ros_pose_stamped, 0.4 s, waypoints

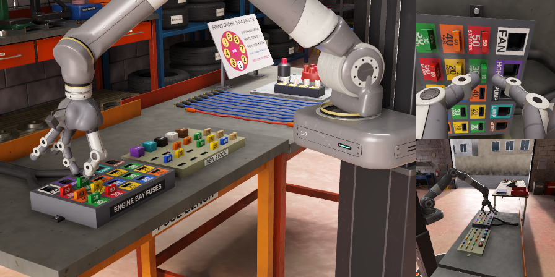R 580 -350 65, 2 -6 -100, 37 -93 6, 18, tips 0 -22 176, 30 123 158, 0 20 178, -30 120 161. Base. Camera 1146 989 563, -55 -79 -29, -82 58 -2
pose: {position: {x: 0.5798, y: -0.3503, z: 0.0646}, orientation: {x: 0.982, y: 0.189, z: 0.004, w: 0.030}}
gripper: {position: 0.0184}
thumb: {thumb_x: 0.0000, thumb_y: -0.0217, thumb_z: 0.1759}
index: {index_x: 0.0303, index_y: 0.1234, index_z: 0.1582}
middle: {middle_x: 0.0000, middle_y: 0.0200, middle_z: 0.1780}
ring: {ring_x: -0.0303, ring_y: 0.1196, ring_z: 0.1615}
base: {forward: 0.0000, left: 0.0000, turn_left: 0.000}

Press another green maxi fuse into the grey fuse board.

pose: {position: {x: 0.5801, y: -0.3495, z: 0.0514}, orientation: {x: 0.981, y: 0.190, z: 0.004, w: 0.030}}
gripper: {position: 0.0190}
thumb: {thumb_x: 0.0000, thumb_y: -0.0221, thumb_z: 0.1760}
index: {index_x: 0.0303, index_y: 0.1249, index_z: 0.1572}
middle: {middle_x: 0.0000, middle_y: 0.0204, middle_z: 0.1781}
ring: {ring_x: -0.0303, ring_y: 0.1221, ring_z: 0.1589}
